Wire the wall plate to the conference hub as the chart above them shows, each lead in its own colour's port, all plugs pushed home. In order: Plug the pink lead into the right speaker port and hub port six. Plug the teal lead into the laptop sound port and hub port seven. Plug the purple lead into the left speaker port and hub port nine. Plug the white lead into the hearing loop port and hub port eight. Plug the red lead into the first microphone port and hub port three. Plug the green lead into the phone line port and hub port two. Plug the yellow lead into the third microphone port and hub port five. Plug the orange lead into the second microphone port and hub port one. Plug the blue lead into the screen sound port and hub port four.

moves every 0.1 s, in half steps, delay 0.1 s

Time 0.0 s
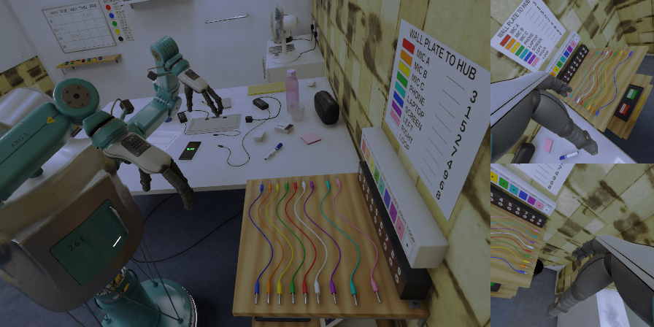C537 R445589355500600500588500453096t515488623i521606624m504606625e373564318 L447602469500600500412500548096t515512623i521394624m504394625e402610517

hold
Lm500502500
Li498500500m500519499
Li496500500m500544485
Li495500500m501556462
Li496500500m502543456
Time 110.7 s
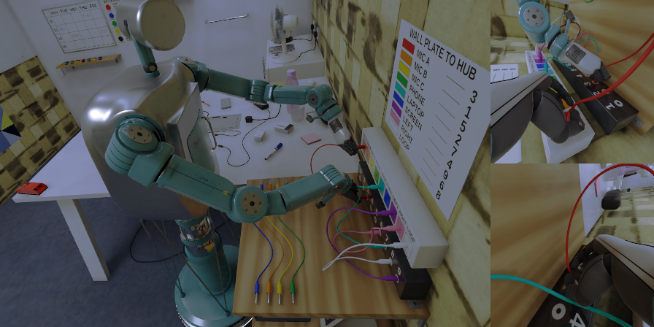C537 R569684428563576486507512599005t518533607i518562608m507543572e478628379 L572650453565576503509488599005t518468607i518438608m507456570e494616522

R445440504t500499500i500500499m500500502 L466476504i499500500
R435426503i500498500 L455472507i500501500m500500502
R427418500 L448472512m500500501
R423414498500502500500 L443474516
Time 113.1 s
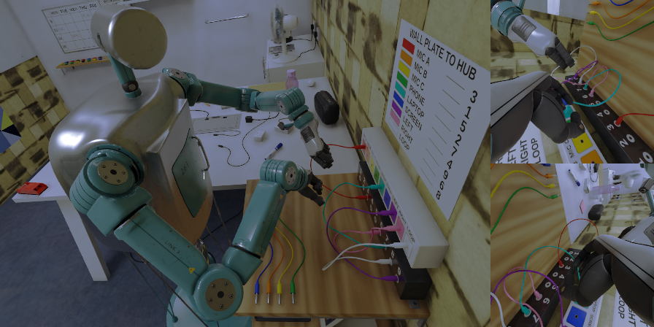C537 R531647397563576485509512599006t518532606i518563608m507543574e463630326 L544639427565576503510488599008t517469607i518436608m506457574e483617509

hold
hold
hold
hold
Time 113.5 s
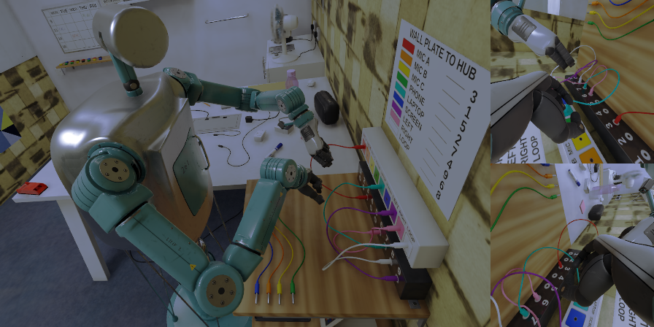C537 R532647398563576485509512599006t518532606i518563608m507543574e463630327 L544639429565576502510488599008t517469607i518436608m506457574e483617509

R492500489500508500500 L485504515500498500500
R482500474500516500500 L467510530500494500500
R470500460498528499500 L448518549500490500500
R462502449498538499500 L434524566500484500500
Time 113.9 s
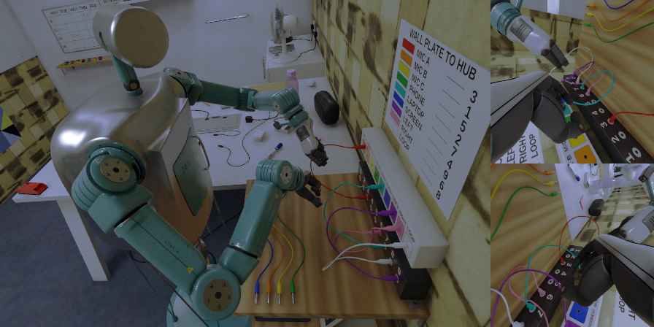C537 R529647394562576480517512598006t518532606i518563608m507543574e462631326 L540640433565576504507488599008t517469607i518436608m506457574e481618513

R455504436498546499500 L422536575500472500500
R452506430497550501500 L419546576503460499500
R454510431497552501500 L430552564503452499500
R456514435497554501500 L444552551503444499500
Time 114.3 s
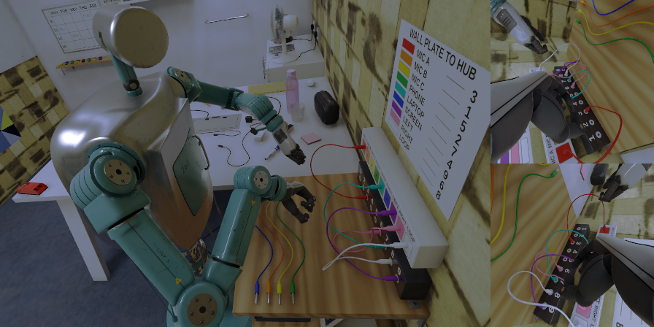C537 R519648380551576460548513587006t518532606i518563608m507543574e453635322 L524648449562576520484487598008t517469607i518436608m506457574e466621526

R461522439496554500500 L461550538503440499500
R463528443496554500500 L472548526503440499500
R466536449497554501500 L482548515504440500500
R471542457497554501500 L490548510504440500500
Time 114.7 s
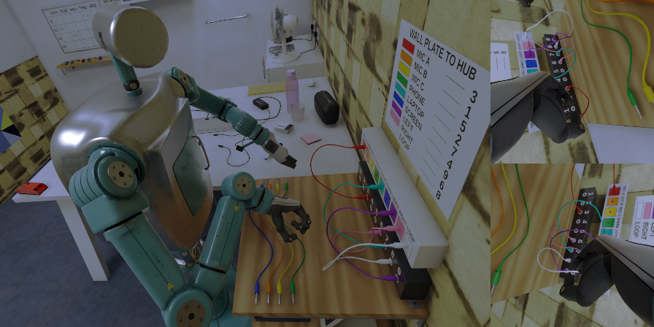C537 R511652368535575443575514565006t518532606i518563608m507543574e446640322 L516658457551575542450487585008t517469607i518436608m506457574e456630524

R478552465496554503500 L494548506503440502500
R484562471496552503500 L495548504503440502500
R490570476497552501500 L497550505503442502500
R491576479497552501500 L497552505502444501500
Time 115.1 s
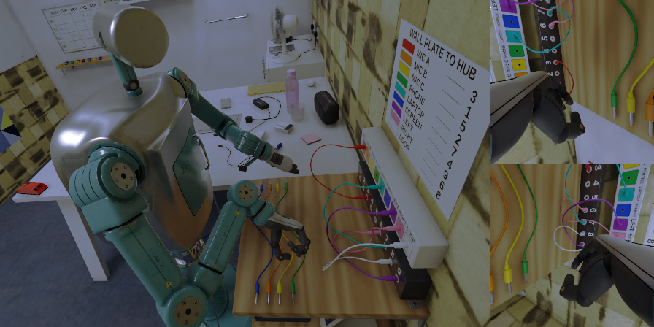C537 R505665359506574433595516526006t518532606i518563608m507543574e440645327 L513669460523574563415484550008t517469607i518436608m506457574e454642509

R494576483499546502500 L496552507503446499500
R494572485499538502500 L496552507502452501500
R496558491500524500500 L498548503502468501500
R497542496500510500500 L499540502502484501500
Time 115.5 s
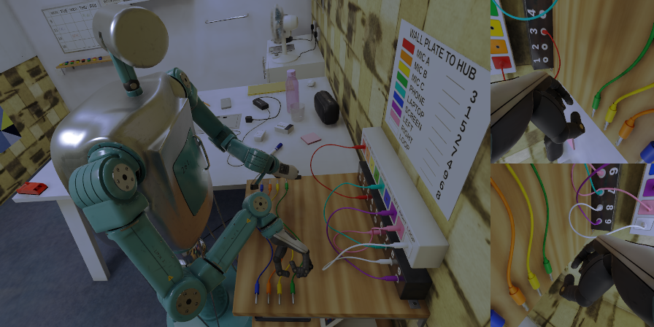C537 R502681355483573434598518494006t518532606i518563608m507543574e438649336 L511681462498574568403483515008t517469607i518436608m506457574e453648496

R498522499 L499524502500494500500
R500508500
hold
L501500498500500500500
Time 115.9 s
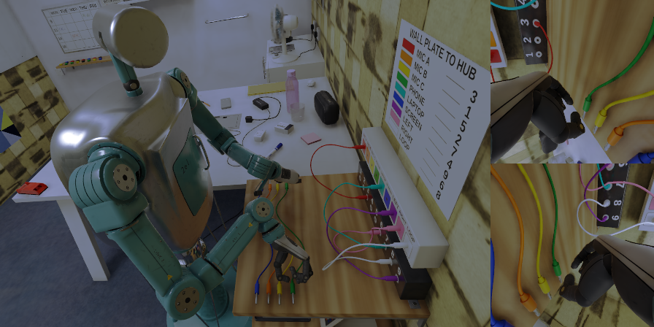C537 R502685355482573434598517492006t518532606i518563608m507543574e436650337 L511685462494573568402483510008t517469607i518436608m506457574e452649493

hold
hold
R500510500 L502510501
R499522502 L501522503500498500500
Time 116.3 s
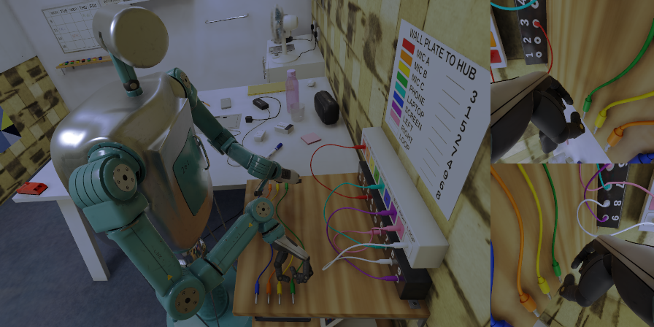C537 R502685355482573434598517492006t518532606i518563608m507543574e436650337 L511685462494573568402483510008t517469607i518436608m506457574e452649493

R499528502 L499530502
R500526500 L498528499
R500520500 L498520499
R500514500501500498500 L501512498
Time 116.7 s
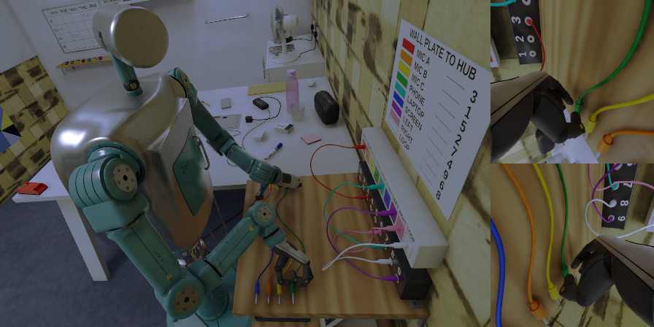C537 R502690355482573434598518492006t518532606i518563608m507543574e435650338 L511691462493573568402482509008t517469607i518436608m506457574e450650493

R507508499500500491500 L510508499498500492500e504498505
R515506497498500483500 L517506498498500483500
R519504499497500480500e501498494 L519504499497500480500
R517502498499500481500 L516504500499500481500t501500500
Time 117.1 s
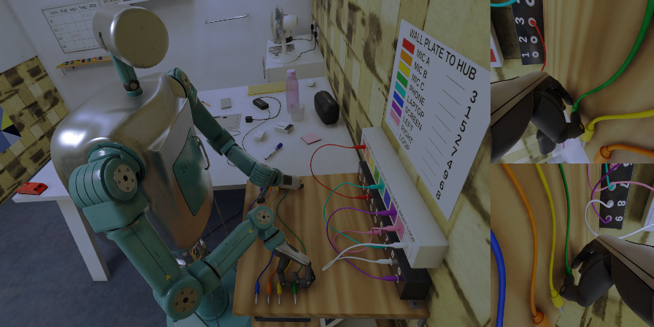C537 R504692355486574434599511492006t518531606i518563608m507543574e434650338 L513692462498574567401489509008t517469607i518436608m506457574e451649493

R510504499500500488500t500499501 L509504500500500488500
R503506499 L503504499
Li500501500
hold
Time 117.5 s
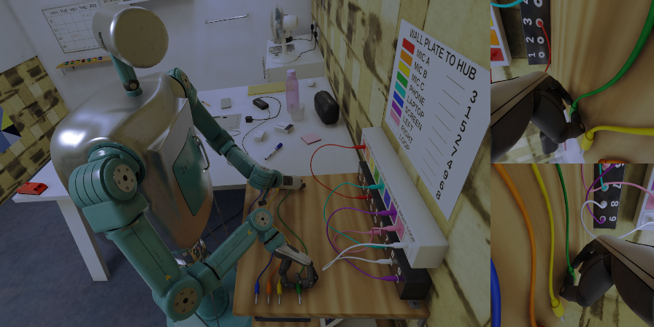C537 R506693355493574433600502492007t518531607i518563608m507543574e434650337 L515693462504574567400497509008t518470607i518437608m506457574e450650493

Rt500503500i500497500 Lt500497500i500503500
Rt500505500i501495500 Lt500495500i501505500
hold
Ri501495500 Li501505500
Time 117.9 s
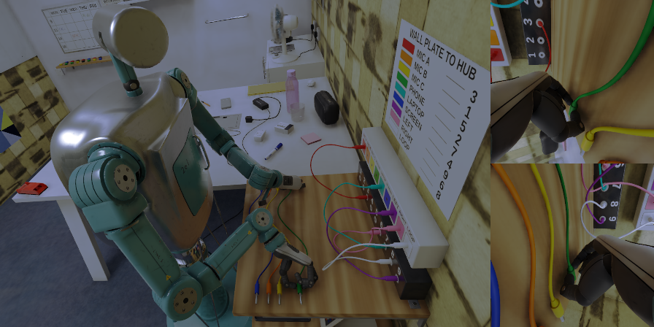C537 R507693355493574434600502492003t517534607i518560608m507543574e435650337 L515693461504574567400498509004t517467607i518439608m506457574e450650493

Rt500498499i500499499 Lt500501500i500503500
Rt501502498i501496498m500500498 Lt500500498i500503498
Rt501506496i501493496m500500497 Lt501496497i501506497m500500497
Ri501494497m500500497 Lt501493496i501507496
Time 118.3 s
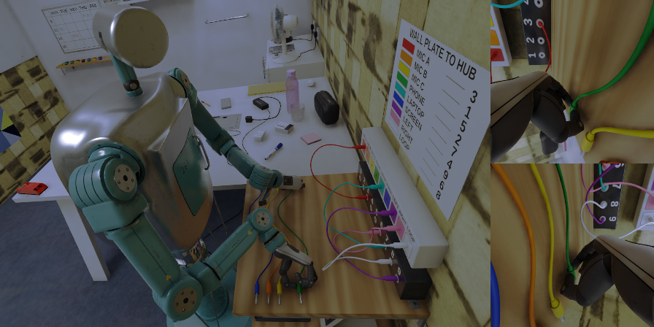C537 R507693355493574434600502492002t518534606i519558607m507543573e435650337 L515693461504574567400498509002t517467606i518441608m506457574e450650493

Ri501494497m500500497 L499502502m500500497
Rt500503498i501496498m500500497 Lt501492497i502508497m500500497
Rt500502499i500497499m500500497 Lm500500497
Rt500503498i500496498m500500497 Lm500500497
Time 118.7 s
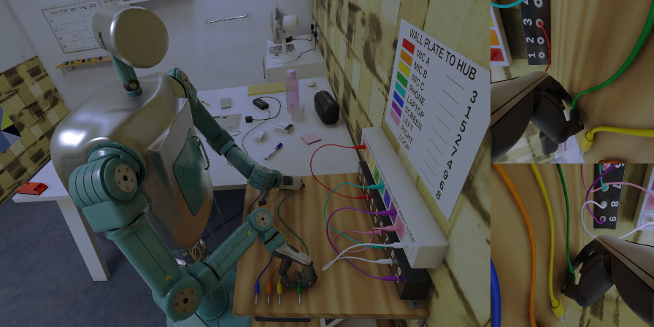C537 R507693355493574434600502492001t518534606i519558607m507543570e434650337 L515693461504574567400497509001t518466606i518442607m506457570e450650493

Rt500502499i500497499m500500497 Li501508496m500500497
Rt500501499i500498499m500500497
R500498500t500502499i500497499m500500497 L497502501m500500497
R500486500t500501499i500498499 L498488499
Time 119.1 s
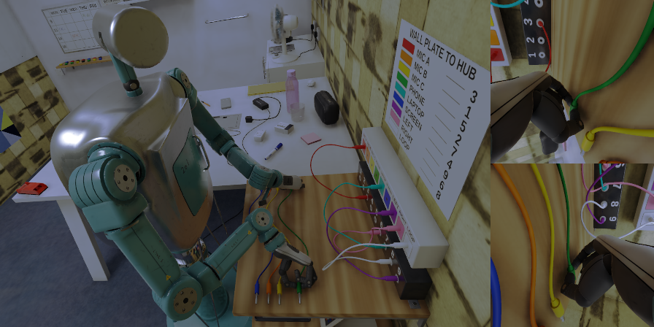C537 R506693355493574434600503492001t518534606i518558607m507543566e434650337 L515693461504574567400498509001t518465606i519442608m506457566e450650493

R499468502500496500500t500502499i501496498m500501498 L498468499500504500500
R500448509500486500500t500503499 L499444490500518500500t500495497i500506497m500499498
R501436519501474503500 L496430479501532503500t500497498i500504498
R507430533501460503500 L499426472500544504500
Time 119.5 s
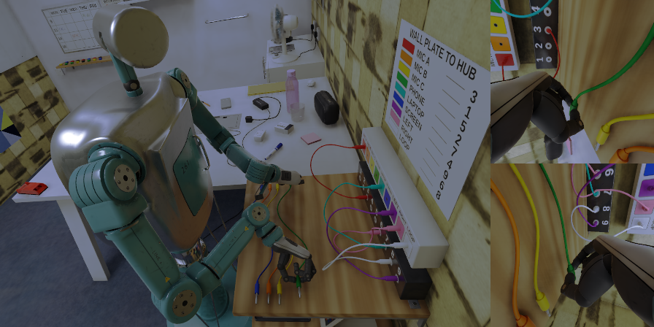C537 R506685356497574433600503499002t518534606i519558607m507544564e435650335 L515684460510575566402497518002t518466606i518442608m506456564e450649495

R512430544501454503500 L508428473500552504500t500496498m500499499
R522430551501454503500e535482483 L517426477500556504500t500495498i501505497e532466550
R529428555500456504500 L524424481500556504500t500494498i501506497e538460551
R535426556500458504500 L529424484501554503500t500493497i501507496e540456547
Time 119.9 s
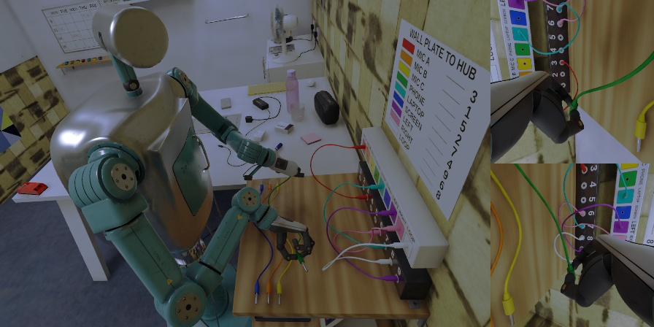C537 R510672364515575436596504528002t518534606i519558607m507544564e438647330 L517671455529575559413495549002t518466606i518442608m506455563e455644504

R535428556501462503500 L533426486501554503500i502508496
R537430557499462502500t500504499i501495498 L532434488503554504500t501492496
R538430560499462502500t500505498i501494497m500501499 L531446490503556504500t501491496i502509495
R541434562501460503500t500504499 L531462490502556505500
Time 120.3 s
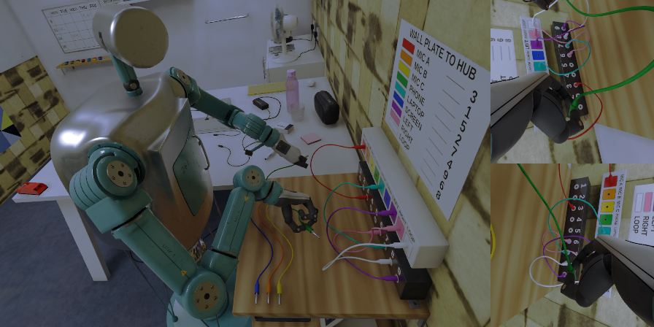C537 R518656377532575442583507555002t518534606i519558607m507544563e450642332 L524655451549575544440492580002t518466606i519442608m506455563e463634514

R545440564501456503500i500496498 L531474490500554504500
R546450565499454502500i500495497 L533490491501554503500
R547460567499452502500t500506498i501494497 L537506491503554502500
R547474567498450503500t500506497i501493497 L550532489503550502500
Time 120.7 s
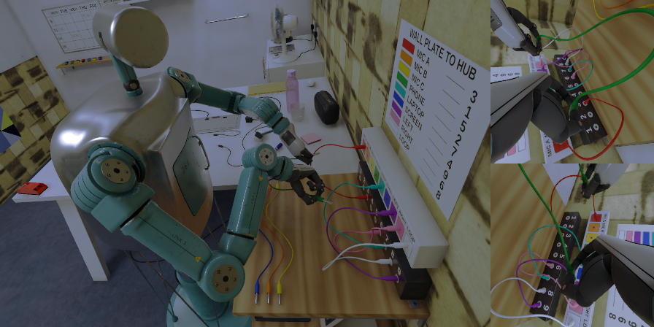C537 R529642393549575456558509581002t518534606i518558608m507545563e462636337 L533649447562576520482489598002t518466606i519442608m506455563e467623523

R549486564498448503500t501507496i502493496 L562558487501542503500
R554498564499448502500t501508496i502492495 L565576486499528502500
R559508563501450503500 L565586486500514500500
R568520554499460502500t501509496i501491495 L562590487500506500500
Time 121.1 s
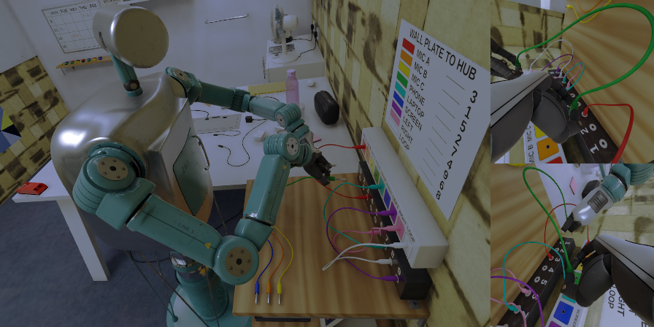C537 R540640408560576475524512596002t518534606i519558608m507545563e471628341 L546662444564577504508488599002t518466606i519442608m506455563e472620521

R578532541500472500500 L561588488
R579538526500486500500 L559582489
R574540511 L557574488
R556532502 L547554490
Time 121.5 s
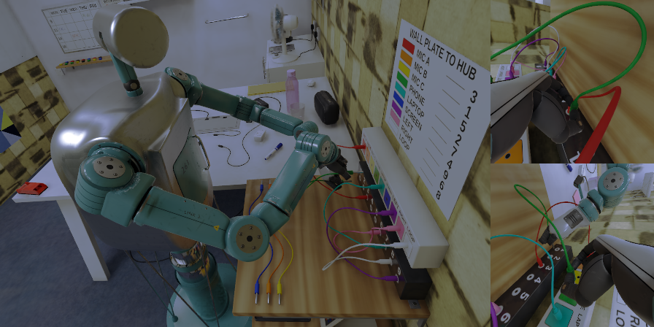C537 R557646416563576486507513599002t518534606i518558608m507545563e478622349 L559680442564577503509488599002t518466606i519442608m506455563e478625509

R540524497 L533532493
R522514498t501507497i502492496 L518516496
Rt500505498i501495497 Lt501494498i501507497
Rt500504499i501495498 Lt500497499i500505498
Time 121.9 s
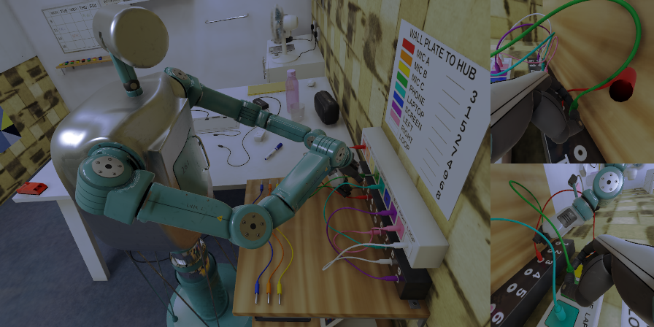C537 R564650416563576486507512599002t518534606i519558608m507545563e481618354 L566686441564577503509488599002t518466606i519442608m506455563e481626499

hold
Rm500500501 Lt500496498m500500501
Rt500504498 L500500500
R501500498t501506497i501494496 L503498499t500494497i501506496
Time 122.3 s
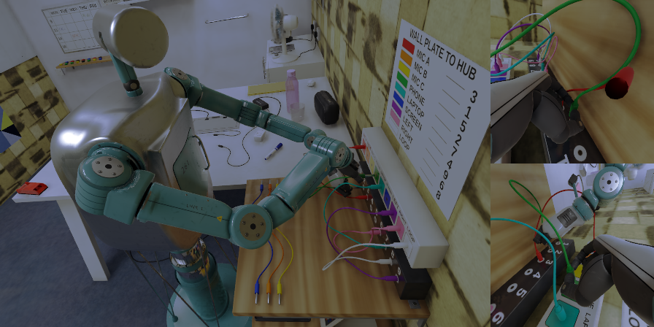C537 R564650416563576486507512599002t518534607i519558608m507545563e480619354 L566686441564577503509488599002t518466607i518443608m506455563e482626499

R504500497502498501500t501508496i502492495 L505496498500502500500t501491496i502508495
R506500497501496503500t501509496 L508496498500504500500
R505502498i501491495 L508498498i502509495m500500499
R503500502m500500499 L505500498
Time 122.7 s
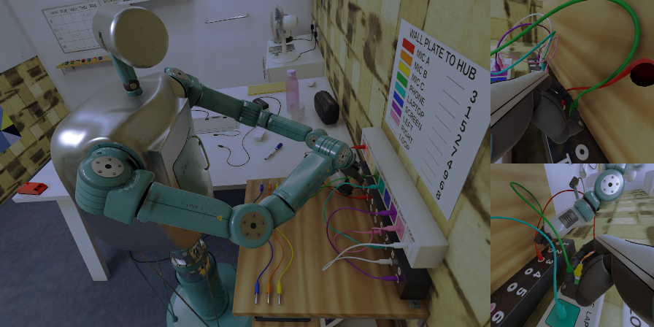C537 R565650416563577487506512599002t518534606i520557608m507545563e481618354 L567686441564577503510488599002t518466607i519443608m506455564e482626498

R503500502 L504500500
R504500500
L504500500
R504500500
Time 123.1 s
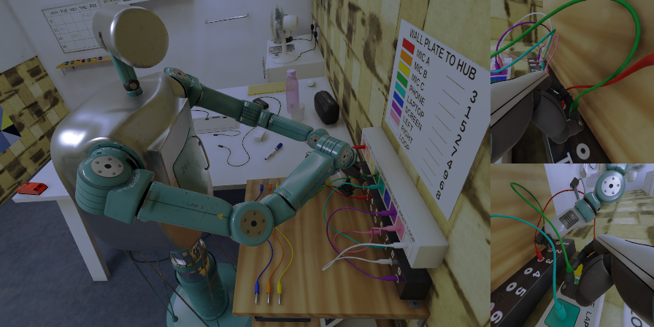C537 R566650416562577487505512599002t518534607i518558608m507545563e481617355 L568686440564577502511488599002t518466607i519443608m506455563e483625497

R505500498 L505500498
R507500499 L507500499
R507500499 L507500499
R507500499 L507500499
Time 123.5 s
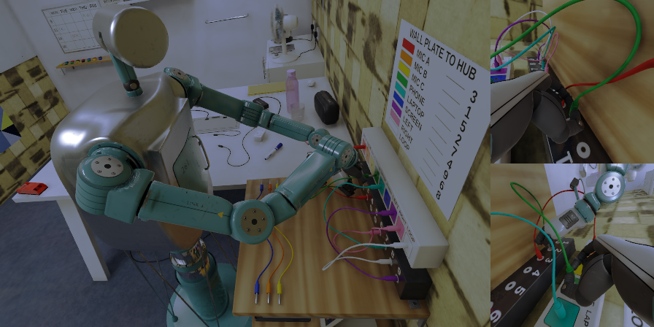C537 R567650416562577487505512599002t518534607i518558608m507545563e482617355 L569686440564577502511488599002t518466607i519443608m506455563e484625496

R507500499 L507500499
R505500498
Rt500510495i502490494
Rt500512494i502488493
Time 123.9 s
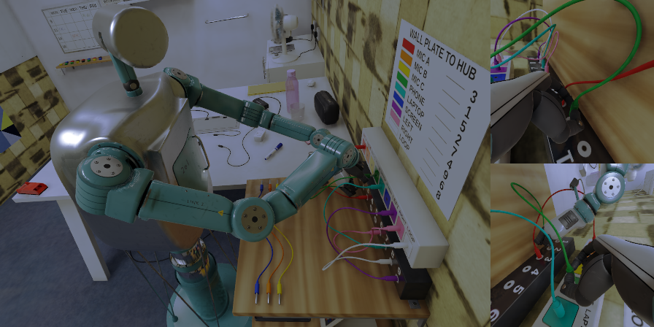C537 R568650416562577487505512599002t518534607i518558608m507545563e482616356 L570686440564577502511488599002t518466607i519443608m506455563e484625495

Rt501514493i503487492
Rt501515491i503485490
Rt502521487i505480486 L502500501502500501500t501489495i502511493
R501500498501500503500t502523485i505478484 L503500499501500503500
Rt502524484i505478483 L503500499501500503500
R502500501501502503500 L501500498501500503500t500487494i499512492
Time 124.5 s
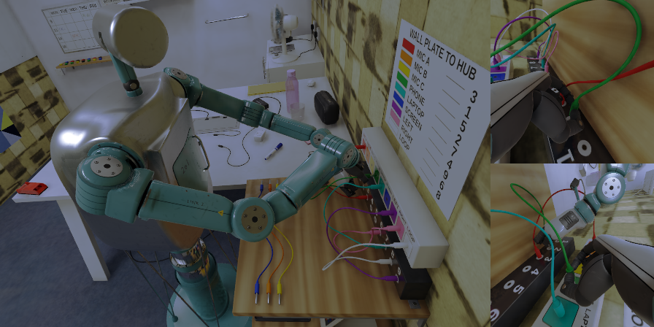C537 R568650416562577487505512599002t518534607i519557608m507545563e482616356 L570685440564577503511488599002t519466607i522443608m506455563e485624494

R503498499 L501498498501500503500t501485492i499514491
R503498499499500502500t502522486i505480485 Lt501482490i499516489
Rt502524484i505478483 L502500497499500502500t502480488i499517487
R504500500501500503500 L504498497t502483490i501515489
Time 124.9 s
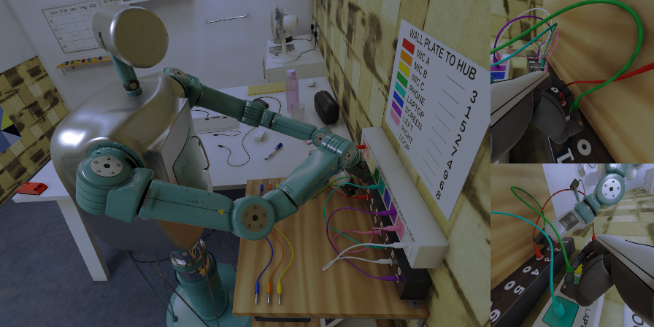C537 R568650416561578487506512599002t518534607i518557608m507545563e483615357 L570685441562578503511487599002t518466607i522443608m506455563e485624494

R504498500 L505498498501500503500t502487493i502512492m500500499
R507498499501500503500 L506498501t502484491i502514490
R507498499 L506498501501500503500t502482489i503516489
R507498499 L508498502t501480487i504518487m500500501
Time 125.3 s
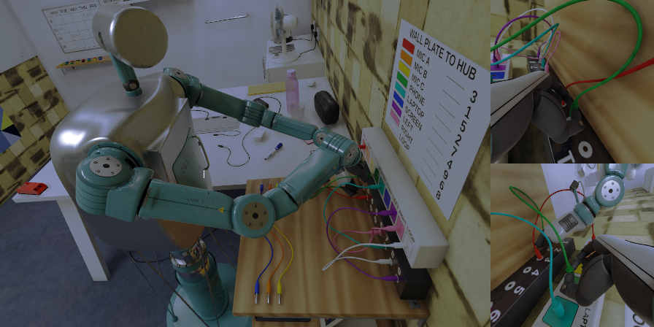C537 R568650416559579487506512599002t518534607i519557608m507545563e483614357 L571685440561579503511488599002t519466607i518443608m506455562e486623492

R507500499 L508498502t502477486i505519486
R508500498 L510498503t502476484i505521484
R510500499 L512498502
R510498499 L512498502
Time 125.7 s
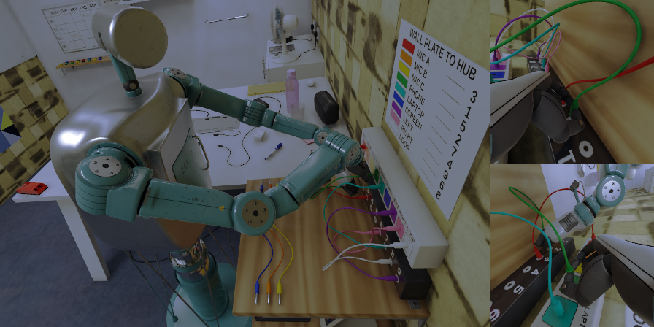C537 R568649416559580487505512599002t518534607i519557608m507545563e483613358 L571685440560580503512488599002t519466607i518443608m506455563e486623491

R512498500e506486501 L515500502t501475483
R514500499e509482500 L517498503
Re507484499 L517498503
hold
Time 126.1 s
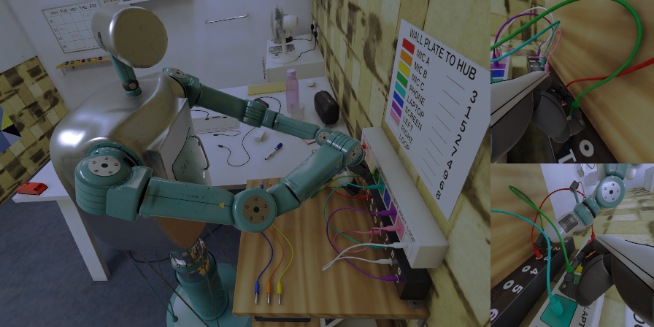C537 R570649416559580487505512599002t519534607i519557608m507545563e484611358 L572685439560580503512488599002t520466608i519443607m506455563e487622490

hold
hold
R505500498t500514492i502487492 L503498502t500485492i503512493
R501500498t500501499i500498499 L502500501t500499499i500502499
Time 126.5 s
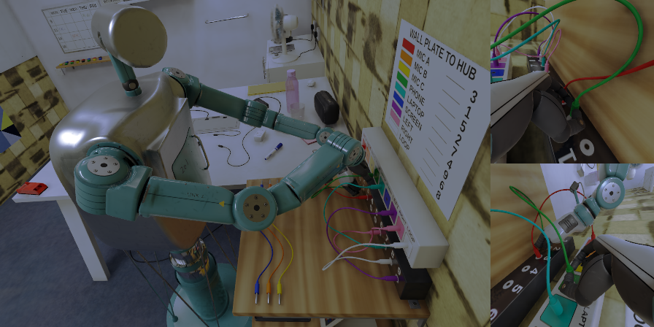C537 R570649416559580487505512599002t519534607i519557608m507545563e484611358 L572685439560580503512488599002t520466608i519443607m506455563e487622489

Rt500499500i500501500 L500500500t500501500i500499500
Rt500498500i499502500 Lt500502500i500498500
R499500502t500497501i499503500 Lt500502500i500497500
R497502501t500497501i499503500 Lt500503500i500497500
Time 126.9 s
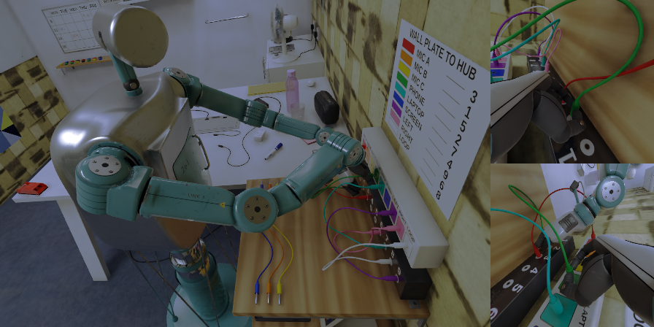C537 R570649416559580487506512599003t519533607i519558608m507545563e484611357 L572685439560580503511488599004t520468608i518442608m506455563e487622490

R490504501499500497500t500497500 L492504502499500497500t500503500
R482506499498502495500t499504499i500496500m499498512 L481506505499500493500t497495498i500503500m500502512
R479506500499502493500t498506499i500494500 L476508507499498493500i500505500
R481506501499500493500i500494499 L479504504499498493500t498494499
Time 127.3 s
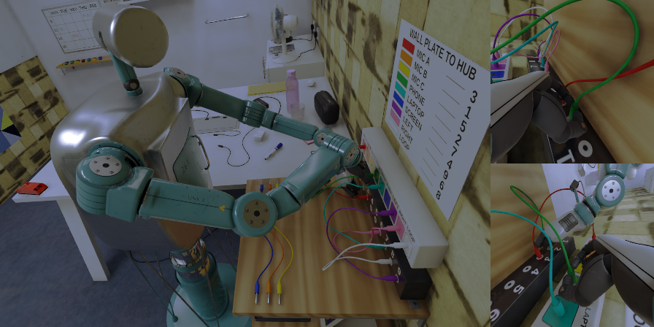C537 R568650416561578487506512599007t519531607i518561609m507544564e483613355 L571686440562578503511487599007t520470608i518440608m506456565e485624493

R488504500i500494499 L487504502t500501500i500501500m500499503
Rt500499499i500498499 L495502502t501495497i501506496m500499499
Rt501505496i501493496m500501498 Lt502489493i503512492m500500497
Rt502511493i503488492m500500497 Lt502484491i503514491m500500497
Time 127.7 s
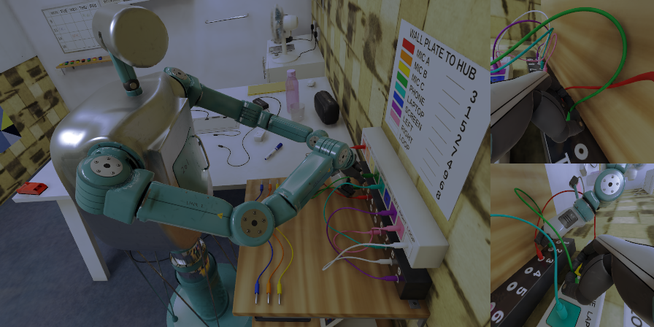C537 R565651416563576486507512599000t517536607i519555608m506543574e482616353 L568686441565576504509487599001t518466606i519444608m506457574e482626497

Rt501507496i502492495 Lt501487493m500500497
Rm500500497 Lt501492497i499507497m500500497
R502498501t501506498i501493497m500500497 L501498498t501495498i500505498m500500497
R504500500t501507497i501492496 L505498498t501494498m500500497
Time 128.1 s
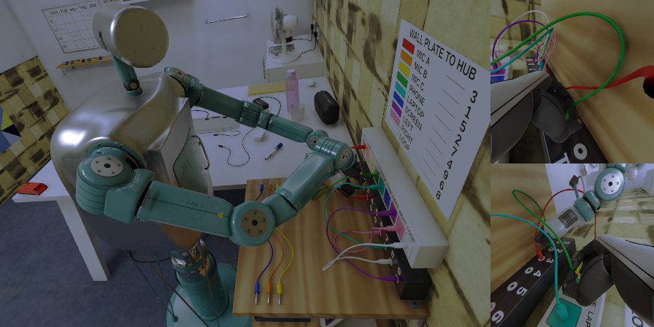C537 R565651416563576486507512599000t518537605i520553607m506543571e482616353 L568687441564576504510487599000t518462605i520447606m506457570e482626497

R509500500t501509496i501491495m500500497 L510498499t501492496i501508496m500500497
R513500498t501510495i501489494m500500497 L514498499t501490495i501509495m500500497
R514500499t501512494i499489493 L515498497t502488494i502511494m500500497
R516500500t501513493i501487492m501500497 L515496497t502487493i502512493m500500497
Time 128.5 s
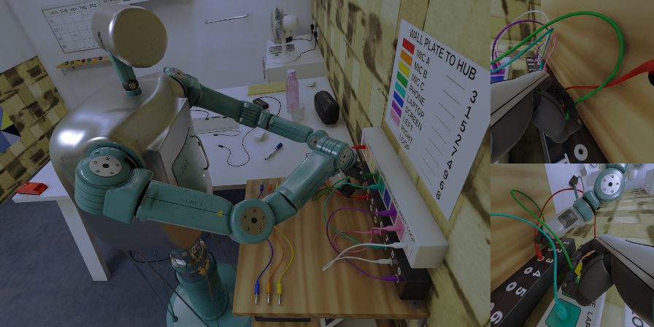C537 R566651416563577486507512599000t518537605i521552607m506543567e482615354 L568687440564577504510487599000t518462605i520447606m506457566e483625496

R518500496t502515492i502486491 L516498500t501485492i500513492m500499498
R518498492i502485491m500501498 L519498503i502514492m500499498
R518498496t501515492 L520496502
R519498499m500501499 L518496496m500499499
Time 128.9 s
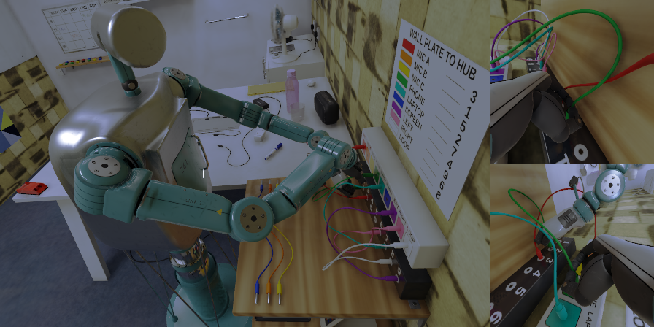C537 R566651416563577487506512599000t519538604i520551606m507543564e482615355 L569687440564577503510487599000t518462604i519447606m506456563e483625495

R518498496m500501499 L519496499
R520498493 L521496503
R521498496 L522498501
R524498497 L523498497
